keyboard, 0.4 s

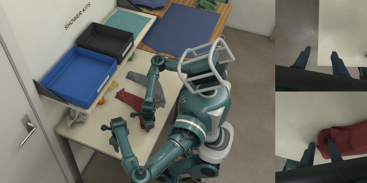R 44 1459 972, 0 100 4, -20 -4 98, 33. L -104 1357 786, 1 100 0, 57 -1 82, 52. Base. Camera 2255, -1 76 65, 100 1 0

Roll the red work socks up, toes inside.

R> f2 x4
